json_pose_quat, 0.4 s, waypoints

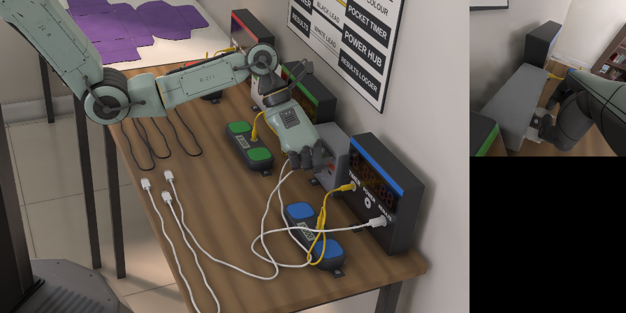R 661 283 833, 20 24 -95, 69 -72 -3, 3, tips 22 39 129, 24 69 131, 8 54 76, -13 51 68. Base. Camera 1005 -901 1702, -34 75 -57, 90 43 4
{"arm": {"position": [0.661, 0.283, 0.833], "rotation": [0.074, -0.918, -0.365, -0.137], "gripper": 0.003, "thumb": [0.022, 0.039, 0.129], "index": [0.024, 0.069, 0.131], "middle": [0.008, 0.054, 0.076], "ring": [-0.013, 0.051, 0.068]}, "base": [0.000, 0.000, 0.000]}

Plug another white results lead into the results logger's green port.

{"arm": {"position": [0.668, 0.293, 0.835], "rotation": [0.037, -0.918, -0.363, -0.155], "gripper": 0.000, "thumb": [0.028, 0.069, 0.111], "index": [0.031, 0.042, 0.111], "ring": [-0.013, 0.051, 0.067]}}
